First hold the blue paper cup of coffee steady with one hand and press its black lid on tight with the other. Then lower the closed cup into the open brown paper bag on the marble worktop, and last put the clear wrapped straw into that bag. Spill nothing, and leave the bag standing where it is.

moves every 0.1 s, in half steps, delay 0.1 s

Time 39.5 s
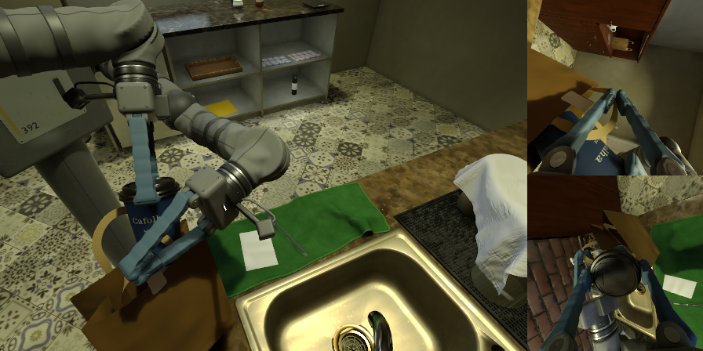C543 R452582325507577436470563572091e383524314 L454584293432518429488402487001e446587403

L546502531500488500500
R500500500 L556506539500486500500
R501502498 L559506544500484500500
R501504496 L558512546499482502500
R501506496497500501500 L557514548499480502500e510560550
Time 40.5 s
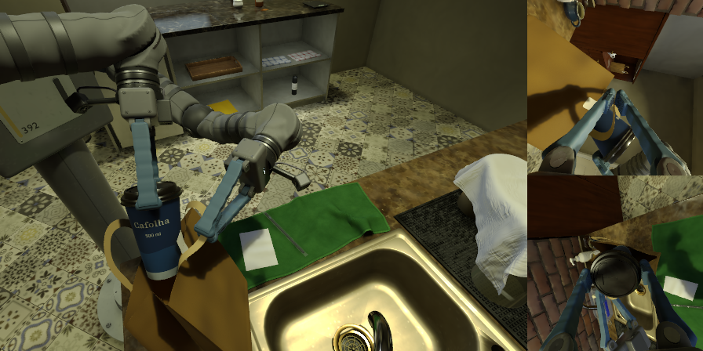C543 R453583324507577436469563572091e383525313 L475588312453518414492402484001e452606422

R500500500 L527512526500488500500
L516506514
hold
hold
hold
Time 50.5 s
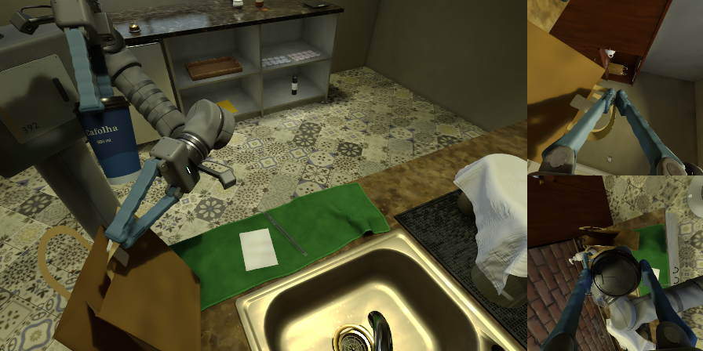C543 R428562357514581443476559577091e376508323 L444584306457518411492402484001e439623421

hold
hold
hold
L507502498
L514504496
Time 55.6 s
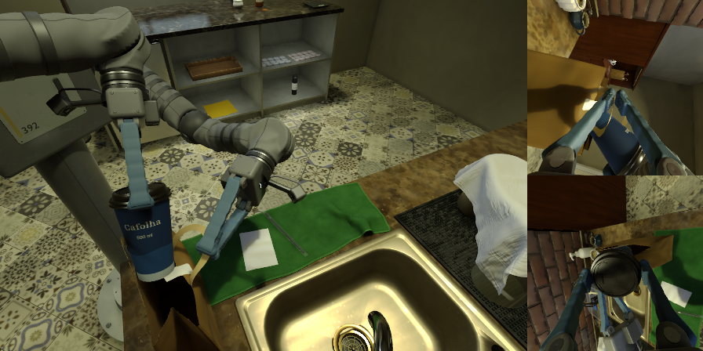C543 R449584323510575435459563566091e380523310 L475595307458518411492402484001e449611422

R517520489500502517500 L514506509
R515516488503502516500 L514504509
R512516489503502516500 L514504509
R514514486503502516500 L514504507
R516510480506504513500 L511504506
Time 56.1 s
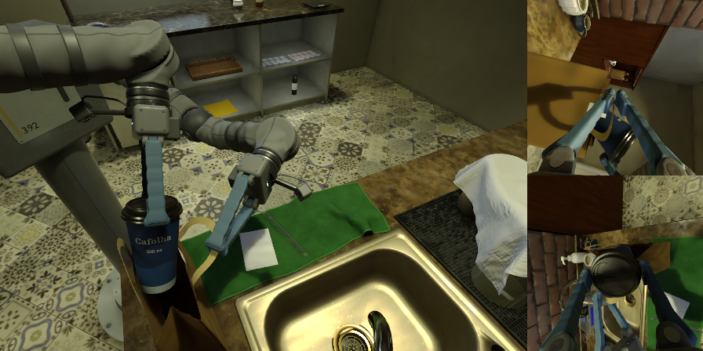C543 R453588320498577436452555568091e385525315 L478596309457518411492402484001e450610423

R516502472509504510500 L507502505
R517500464511504506500 L505502504
R514500460511504504500
R513506458512504502500
R508512458513504498500
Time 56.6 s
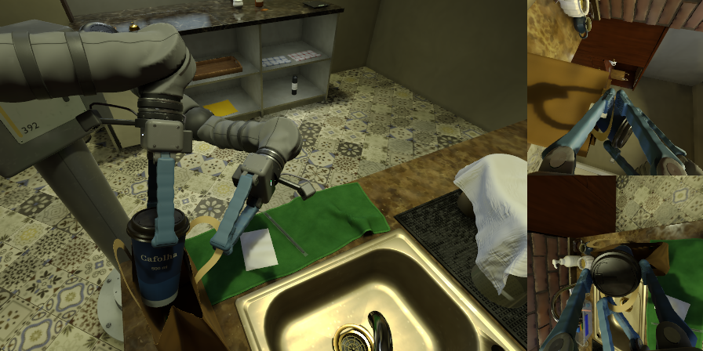C543 R456590313491581442451547574091e387528316 L480596310457518411492402484001e451610424

R503516463513502492500
R497518467512502483500 L499500502
R489520473513500475500
R485520476515500469500
R485518482515500471500
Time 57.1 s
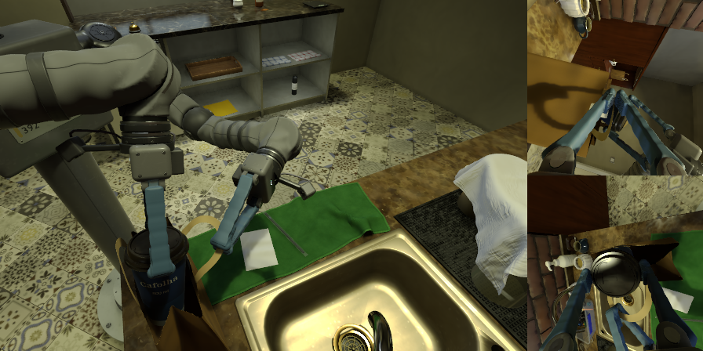C543 R457594306499587451457543579091e382533306 L480596310458518411492402484001e451610424

R486514485512502477500
R492508493507502486500
hold
hold
hold
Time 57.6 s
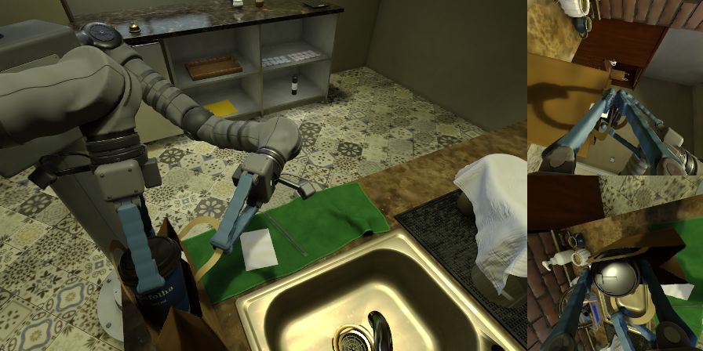C543 R454596303511590458463543582091e373539293 L480596310457518411492402484001e451610424

hold
L504500501
R500502500 L506500502
R499506502 L511500504
R499508502 L515502505
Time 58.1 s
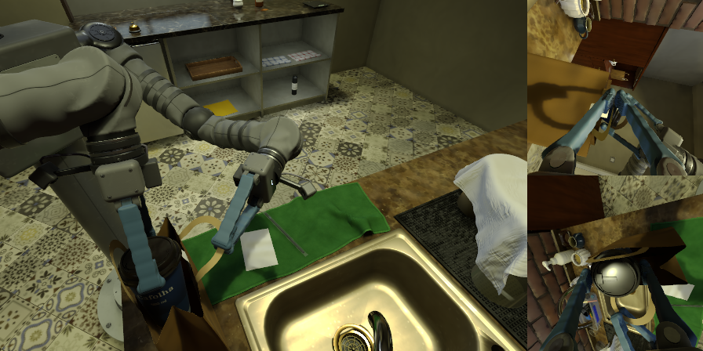C543 R455597303511590458463543582091e373539293 L480596310457518411492402484001e451610424

R499506502500500500500 L514502507
R499504502 L511500506
hold
hold
R500498500
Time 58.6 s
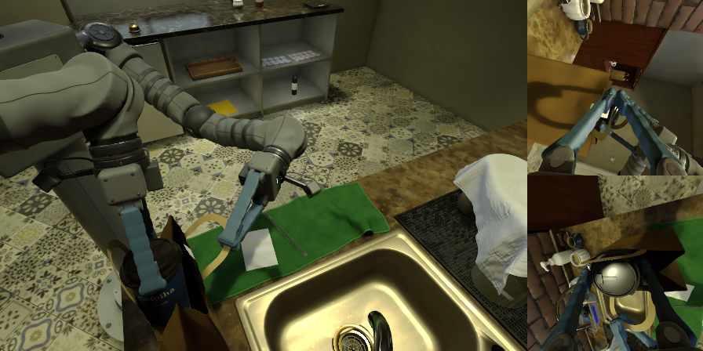C543 R454598304510590458463543582091e373540293 L483596311457518411493402484001e452608424

hold
hold
R500506500
R499514502 L500500500
R497524508501500503500
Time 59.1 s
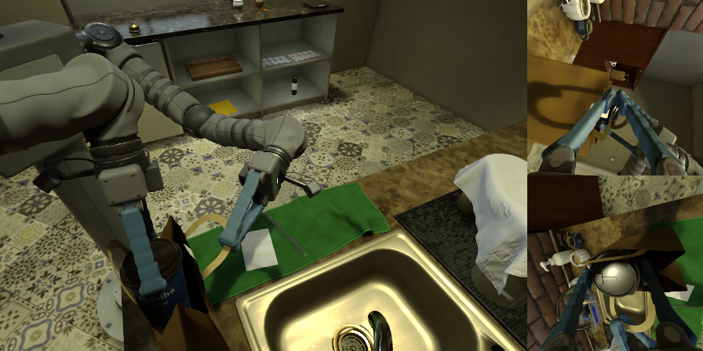C543 R454599304511590458463543582091e373540293 L483596311457518411492402484001e452608424

R496532511
R497536516
R497540516503500503500
R497544514506500502500 L494500498
R497550509508500503500 L491498497
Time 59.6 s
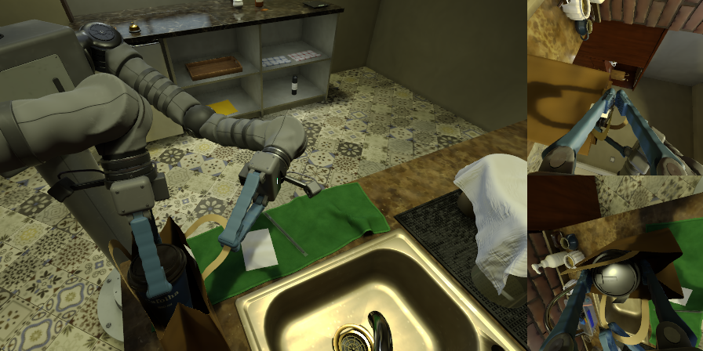C543 R454607306509591459462541583091e374544293 L483596311457518411492402484001e452608424

R498548506508500501500 L489498496
R497542503508500501500 L491498497
hold
R499510502
hold
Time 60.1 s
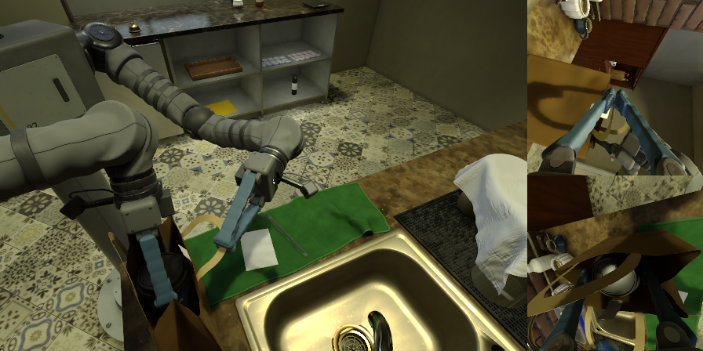C543 R453615307508593464462536585091e375551291 L481596310457518411492402484001e451609424

hold
R500496500
hold
hold
hold
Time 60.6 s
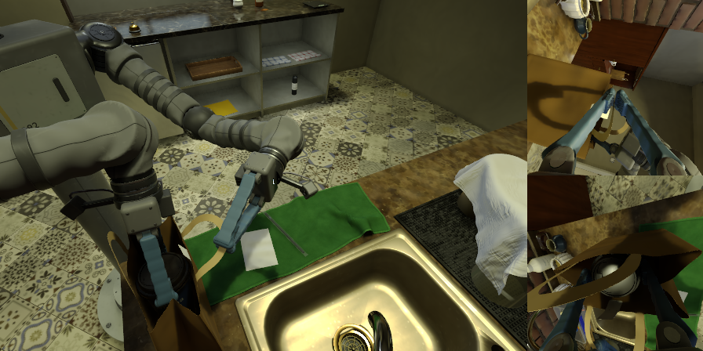C543 R453615307508593464462536585091e375551291 L481596310457518411492402484001e451609424

R500496500
hold
hold
R499510502502500501500 L498500499
R499524504506500500500 L496500499
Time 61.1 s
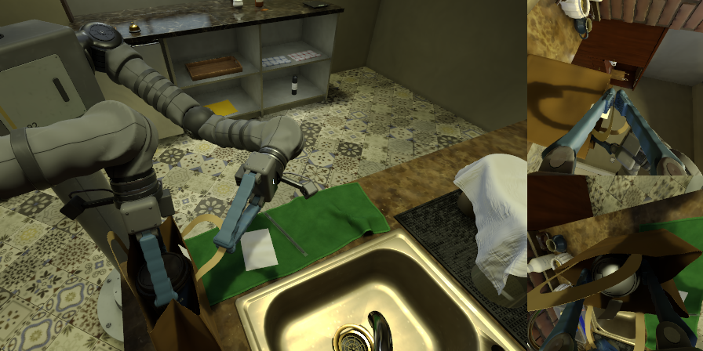C543 R453615307508593464462536585091e375551291 L481596310457518411492402484001e451609424

R496546505510500501500 L492498497
R495562507515500501500 L491498495
R495572507516500502500 L489498494
R495572509516500502500
R496564505512500502500 L494498498
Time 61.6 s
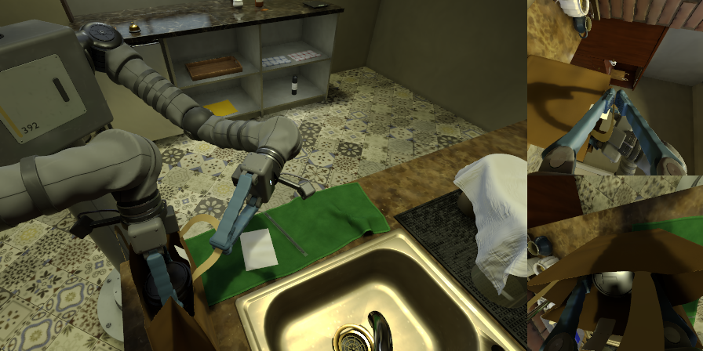C543 R453627308506596473461527588091e374558289 L479596310457518411492402484001e451610424

R497552501508500501500
R501542496
R502532494
R502528494
R499520496
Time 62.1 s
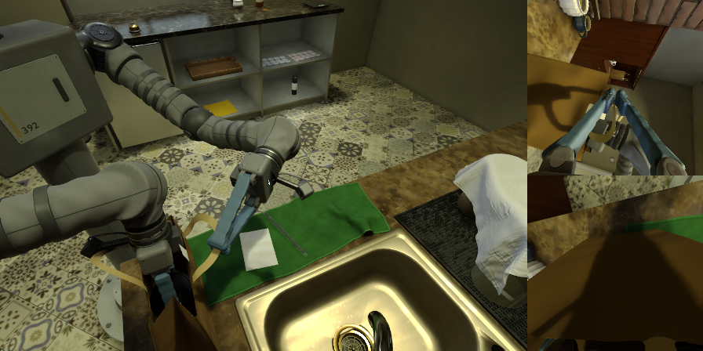C543 R453637308506598479461522589091e373567288 L479596309457518411492402484001e451610424

R499512497
hold
hold
hold
R502500501
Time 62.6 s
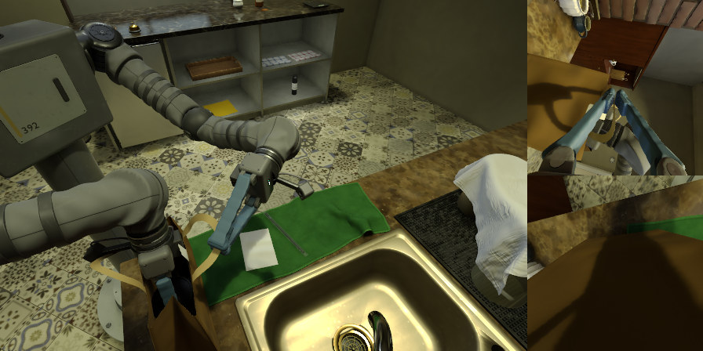C543 R452640308506597478461522589091e373568288 L479596309457518411492402484001e451610424

R502504501500500500515
hold
hold
hold
hold
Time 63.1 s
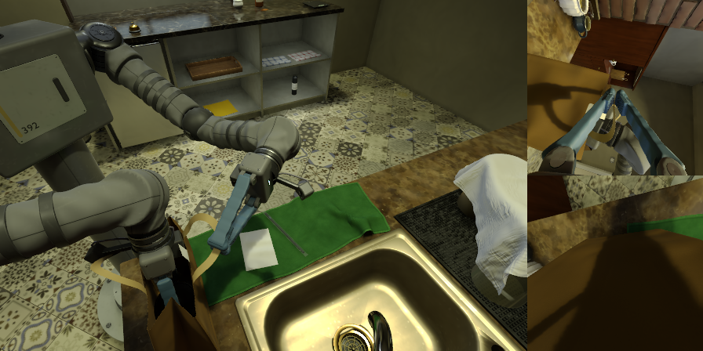C543 R453640308506597478461522589107e373569288 L479596309457518411492402484001e451610424

hold
hold
R497504501499500502500
hold
R497496501
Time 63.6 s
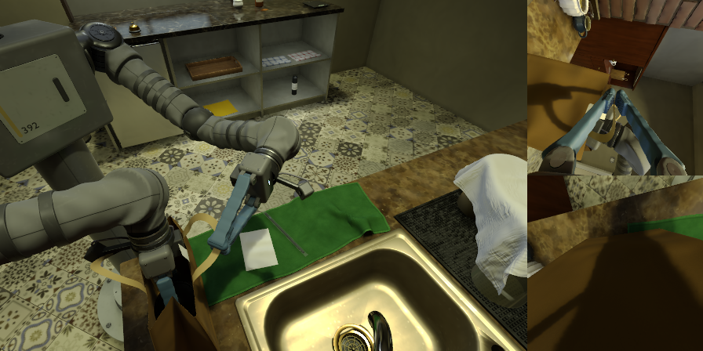C543 R453639308506597478461523589107e373568288 L479596309457518411492402484001e451610424

R497486503500500500487
R497468508
R497448514500500500460
R496426518499502502460
R495408521500500500460 L500500500500500500539
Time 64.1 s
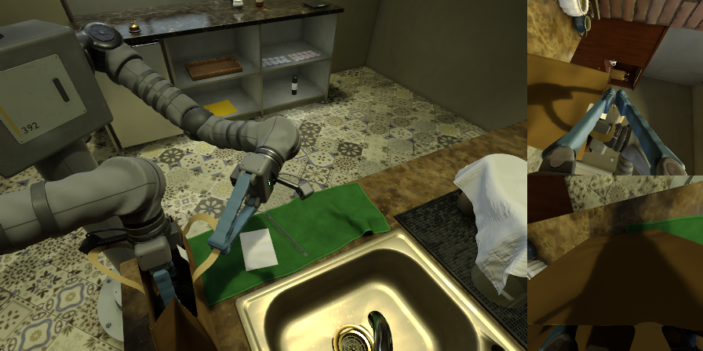C543 R452634309506597478461523589077e373566288 L479596309457518411492402484001e451610424

R493394525500500500480
R492384527500500500488
R494376528
R494374530499500502492 L501500503
R494374528 L506498513e499504502
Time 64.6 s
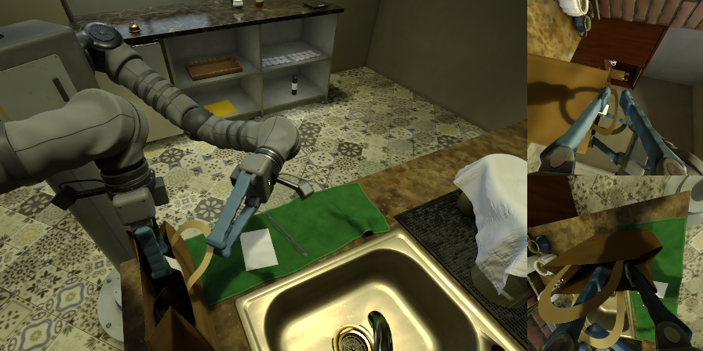C543 R451610314506597478461523589034e373552289 L479596309457518411492402484033e451610424

R494376530 L513496524
R493382525 L520492539
R493396525 L525492549
R496420518 L525490549
R497444514 L519492541
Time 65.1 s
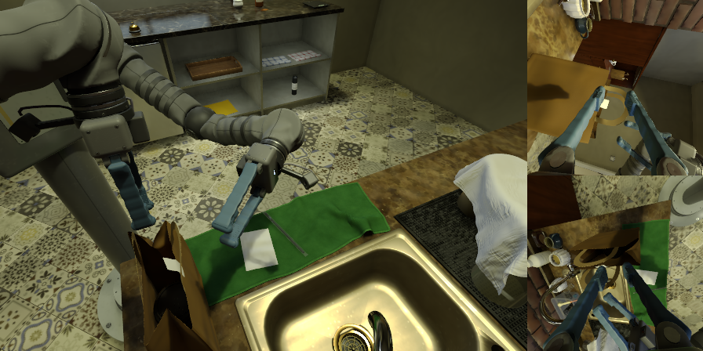C543 R449585320506597478461523589031e373535295 L482594316458518411492402484040e452611427

R498470506 L512494526
hold
hold
R500500500
hold
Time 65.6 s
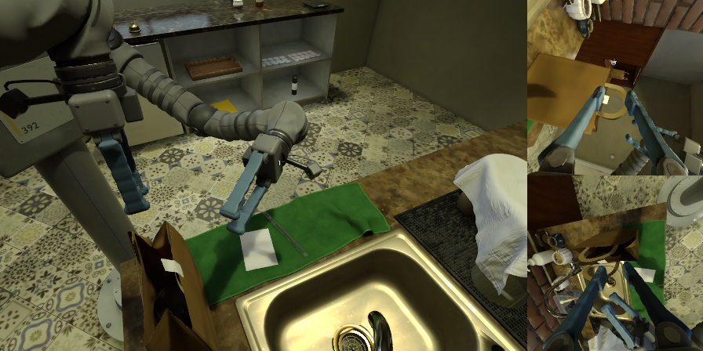C543 R449579321505597478461523589031e373531297 L484593321457518411492402484040e453611431

hold
hold
hold
R500502500
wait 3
R501496503499496502500 L502506505501500496494
R502492507497492503500 L504514514505500491490
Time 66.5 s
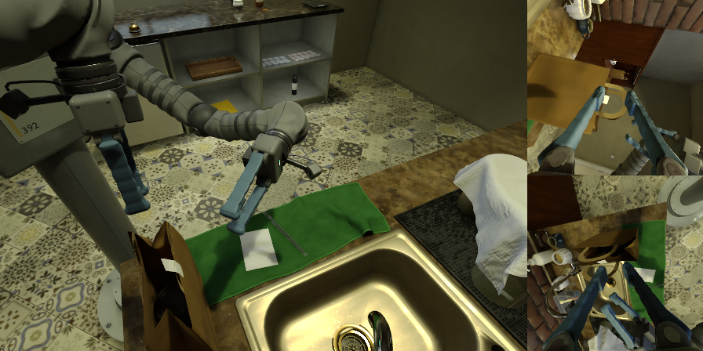C543 R449579321505597478461523589031e373531297 L484593321457518411492402484040e453611431

R503484516495482507500 L507526528510500484500
R505478523492474510500 L511536540514502478500
R505472527489466513500 L516548550519502471500
R506466530488462515500 L520554558523502466500
R505464534488460515500 L520556564525502464500
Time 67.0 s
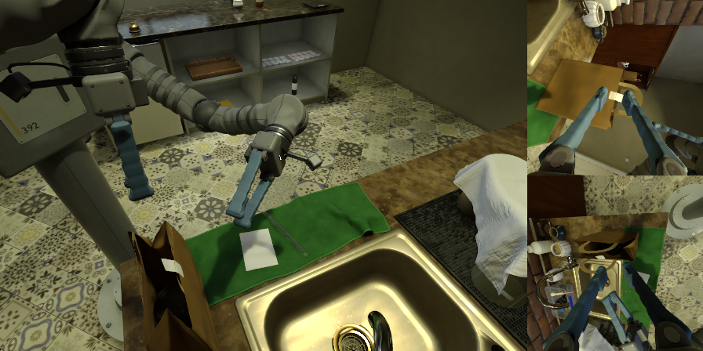C543 R450575325504596473445524580031e375526302 L486600328461532414478406475030e456611437

R505464534488460515500 L520558564526502463500e518496555
R507464534488460515500 L521558565526502463500
R507464534488458515500 L520560564526502463500
R507464534488458515500 L521558565526502463500
R507464534486458514500 L521558565526502463500
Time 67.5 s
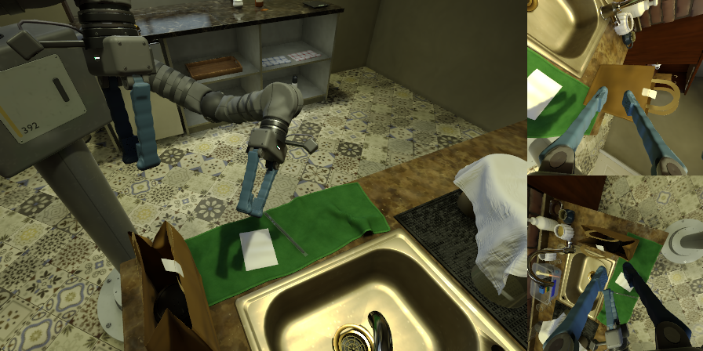C543 R451568333502594466421523557031e377517313 L490613342472557423454422458030e460610450

R507464534486458516500 L521556565524502462500
R507466534488460517500 L521556565524502464500
R508464532488460517500 L521556565525502464500
R508464532488460515500 L521556565525502464500
R508464532488458515500 L521556565526502463500
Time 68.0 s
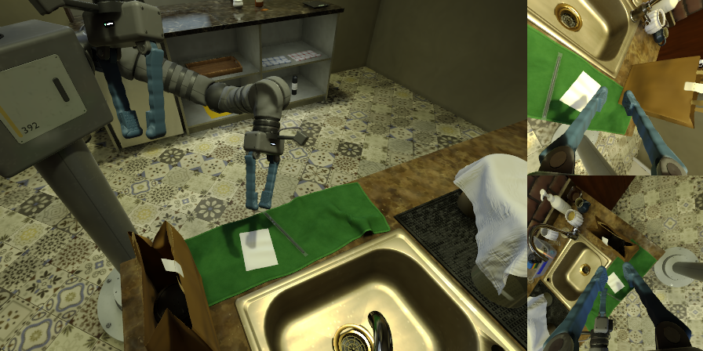C543 R452560340503590457406516528031e379510324 L495625356490576436435446446030e462609463

R507464534486458514500 L523556566526502463500e500498549
R508464532486458514500 L523554566526502463500
R507464534488460515500 L521554565525502464500
R508466532488462515500 L521556565524502464500
R506472530489466513500 L521558561523502466500e501484551
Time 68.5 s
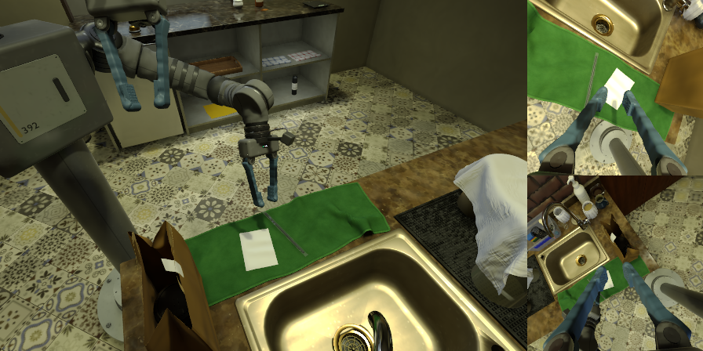C543 R454552347508587451400507497031e378504334 L499637370512587452424477440030e462608474

R505478521492474510500 L518560551519502471500e501486545
R504484514495482507500 L515558541517500476500e500486536
R502490507497490503500 L510550527510500484500e498492523
L505540515505500491500e499494515
R499500502500498500500 L500524506
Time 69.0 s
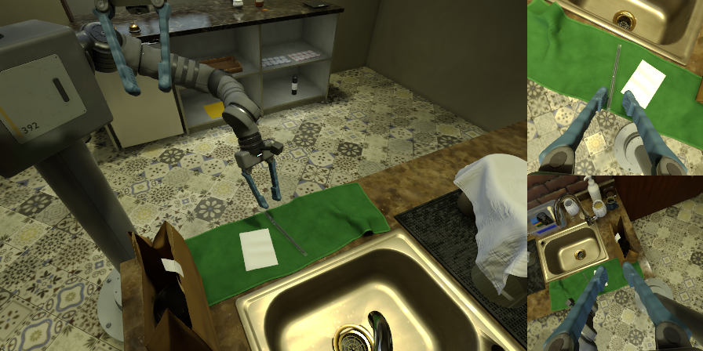C543 R454548351511585448402500481031e377501340 L503649380528588463421499439030e461606483

L499512502
hold
R500500500
hold
L501502498502500501492
L505514491
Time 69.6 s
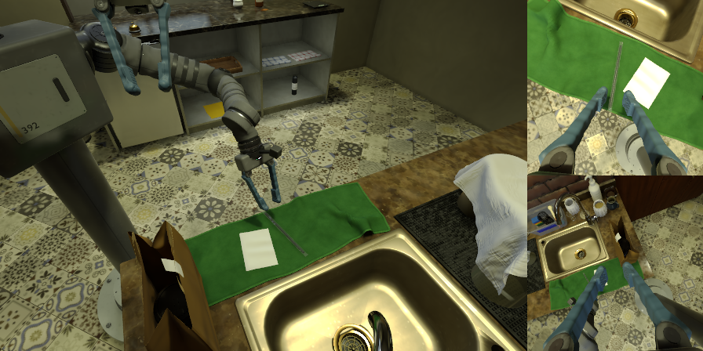C543 R454548351511585448402500480031e377501340 L502651380529588463421500439030e461606484

L512528483500502500490
L520550473500504500500
L522564468500506500500
L518566473
L510558483
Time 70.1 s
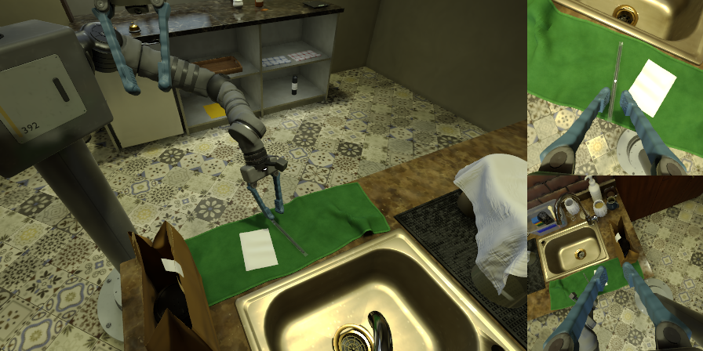C543 R454548351511585448402500480031e377501340 L506660375527589463419500441020e460609479

L506544494498502499500
L503528497
L502516501
hold
L500502500
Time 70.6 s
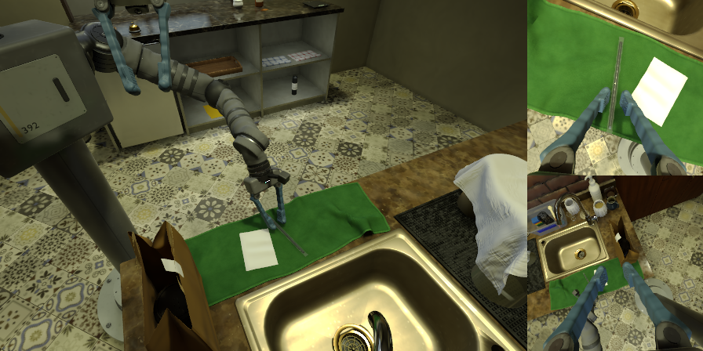C543 R454548351511585448402500480031e377501340 L507668374527589462419500442020e459613477

hold
hold
L500500500501500498488
hold
hold
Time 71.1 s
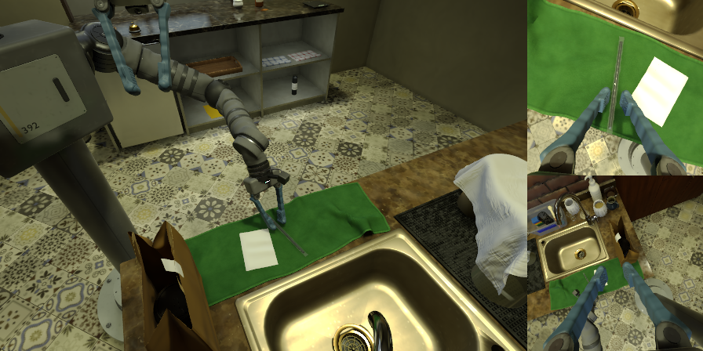C543 R454548351511585448402500480031e377501340 L507668374527588462419500442020e459613477

hold
hold
hold
hold
hold
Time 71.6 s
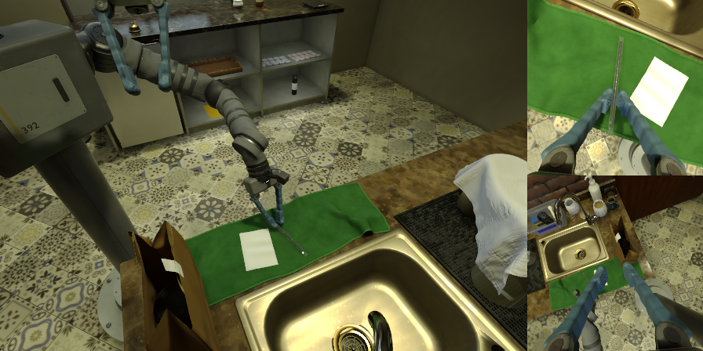C543 R454548351511585448402500480031e377501340 L507668374528588462419500442006e459613477

L500492500
L500482500
L497464503
L495450509
L493446513
